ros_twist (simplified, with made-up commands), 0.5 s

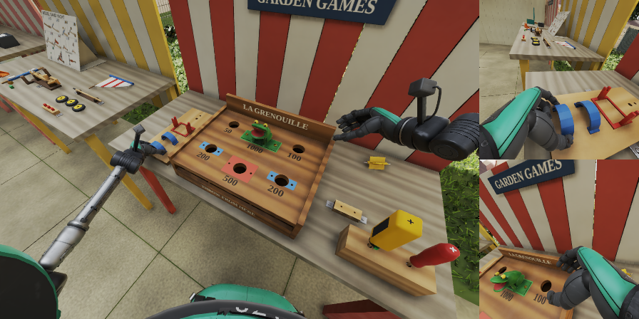R 539 -204 1002, 24 70 -67, 95 -32 0, 52, tips 15 14 124, 21 81 125, 4 80 125, -12 81 122, -27 83 109. L 590 430 793, 65 -28 -70, -40 -92 0, 42, tips 16 -8 124, 15 -85 125, 6 -44 67, -9 -40 60, -21 -41 54. Base. Head 8 45. Camera 117 11 1333, 64 10 -76, 14 -99 -1

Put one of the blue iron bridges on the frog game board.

right_twist: {linear: {x: 0.000, y: 0.000, z: 0.000}, angular: {x: 0.00, y: 0.00, z: 0.00}}
right_gripper: {position: 0.052}
right_thumb: {thumb_x: 0.000, thumb_y: 0.000, thumb_z: 0.000}
right_index: {index_x: 0.000, index_y: 0.000, index_z: 0.000}
right_middle: {middle_x: 0.000, middle_y: 0.000, middle_z: 0.000}
right_ring: {ring_x: 0.000, ring_y: 0.000, ring_z: 0.000}
right_little: {little_x: 0.000, little_y: 0.000, little_z: 0.000}
left_twist: {linear: {x: -0.001, y: -0.002, z: 0.055}, angular: {x: 0.00, y: 0.00, z: 0.00}}
left_gripper: {position: 0.027}
left_thumb: {thumb_x: 0.000, thumb_y: 0.000, thumb_z: 0.000}
left_index: {index_x: 0.000, index_y: 0.000, index_z: 0.000}
left_middle: {middle_x: 0.000, middle_y: -0.001, middle_z: -0.006}
left_ring: {ring_x: -0.002, ring_y: -0.003, ring_z: -0.004}
left_little: {little_x: -0.001, little_y: -0.002, little_z: -0.004}
cmd_vel: {linear: {x: 0.000, y: 0.000}, angular: {z: 0.000}}
head: {pan: 0.00, tilt: 0.00}
